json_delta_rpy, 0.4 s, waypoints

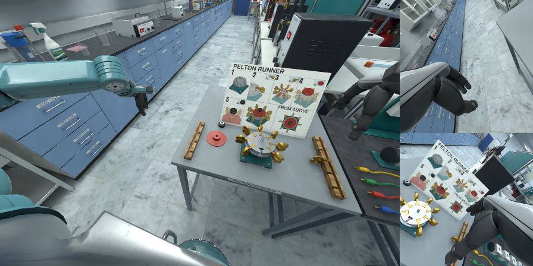R 496 -221 1148, 0 0 -100, 100 0 0, 96, tips 15 -12 123, 21 106 124, 4 106 125. L 494 402 1012, 0 0 -100, -88 -48 0, 28, tips 15 -25 124, 21 -68 125, 4 -68 126. Base. Camera 141 28 1367, 64 23 -74, 34 -94 0

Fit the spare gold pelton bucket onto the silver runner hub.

{"right": {"position": {"x": 0.3, "y": -0.9, "z": -0.4}, "rotation": {"roll": 0.1, "pitch": 0.0, "yaw": 0.0}, "thumb": {"thumb_x": -0.1, "thumb_y": 0.0, "thumb_z": 0.0}}, "left": {"position": {"x": 0.3, "y": -0.8, "z": 0.2}, "thumb": {"thumb_x": 0.1, "thumb_y": 0.1, "thumb_z": 0.0}, "index": {"index_x": 0.0, "index_y": 0.2, "index_z": 0.0}, "middle": {"middle_x": 0.0, "middle_y": 0.1, "middle_z": 0.0}}, "base": {"forward": 3.5, "left": -121.0, "turn_left": -0.1}}
